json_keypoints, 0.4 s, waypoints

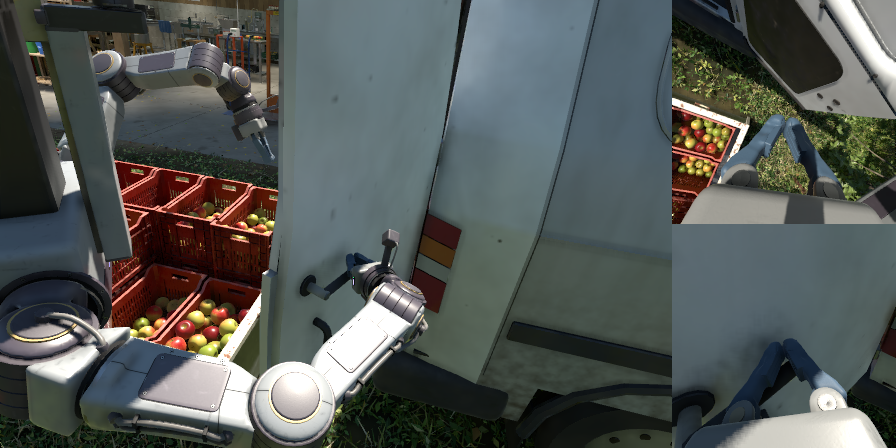R 511 -63 1129, 8 98 -17, 100 -8 0, 0. L 428 239 1246, 33 -36 -87, -50 -85 16, 0. Base. Camera 163 -596 1562, 43 76 -49, 89 -45 8
{"right": {"points": [500.8, -181.1, 1150.1, 500.6, -62.5, 1129.4, 520.6, -64.1, 1129.5]}, "left": {"points": [387.5, 282.3, 1351.0, 422.7, 230.8, 1248.0, 432.6, 247.8, 1244.8]}, "base": [0.0, 0.0, 0.000]}

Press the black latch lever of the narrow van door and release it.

{"right": {"points": [495.3, -182.2, 1117.6, 496.4, -63.5, 1096.8, 517.1, -65.6, 1096.9]}, "left": {"points": [392.2, 307.9, 1288.7, 432.7, 234.1, 1202.5, 447.0, 248.3, 1199.5]}, "base": [0.2, -0.1, 0.001]}
